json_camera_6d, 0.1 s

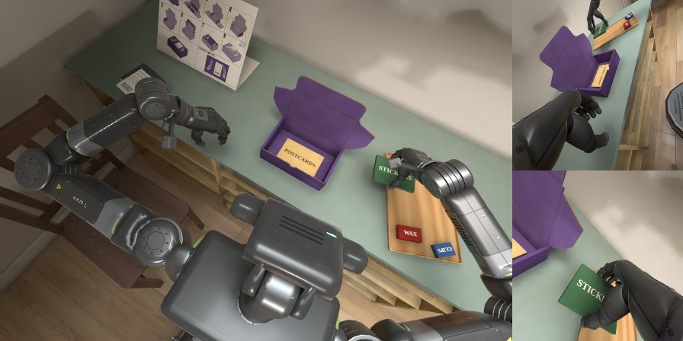R 424 4 757, -5 41 91, 32 -86 40, 83, tips 16 -3 125, 21 95 126, 4 95 125, -13 95 122, -28 92 108. L -132 -85 729, -5 40 91, -97 19 -14, 39, tips 15 -20 124, 21 -74 126, 4 -73 125, -12 -74 121, -27 -77 109. Base. Camera 1602, 5 -40 -91
{"right": {"position": [0.424, 0.004, 0.757], "rotation": [-0.948, -0.307, 0.089, 0.316, -0.860, 0.400], "gripper": 0.083, "thumb": [0.016, -0.003, 0.125], "index": [0.021, 0.095, 0.126], "middle": [0.004, 0.095, 0.125], "ring": [-0.013, 0.095, 0.122], "little": [-0.028, 0.092, 0.108]}, "left": {"position": [-0.132, -0.085, 0.729], "rotation": [0.224, 0.896, -0.383, -0.973, 0.186, -0.135], "gripper": 0.039, "thumb": [0.015, -0.020, 0.124], "index": [0.021, -0.074, 0.126], "middle": [0.004, -0.073, 0.125], "ring": [-0.012, -0.074, 0.121], "little": [-0.027, -0.077, 0.109]}, "base": [0.000, 0.000, 0.000]}

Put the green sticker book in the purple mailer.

{"right": {"position": [0.369, 0.002, 0.753], "rotation": [-0.936, -0.338, 0.100, 0.349, -0.850, 0.395], "gripper": 0.068, "thumb": [0.014, 0.018, 0.126], "index": [0.021, 0.085, 0.127], "middle": [0.004, 0.088, 0.125], "ring": [-0.012, 0.089, 0.122], "little": [-0.028, 0.093, 0.107]}, "left": {"position": [-0.132, -0.085, 0.729], "rotation": [0.224, 0.897, -0.382, -0.973, 0.186, -0.134], "gripper": 0.039, "thumb": [0.015, -0.020, 0.124], "index": [0.021, -0.073, 0.125], "middle": [0.004, -0.074, 0.125], "ring": [-0.012, -0.074, 0.121], "little": [-0.027, -0.076, 0.109]}, "base": [0.000, 0.000, 0.000]}
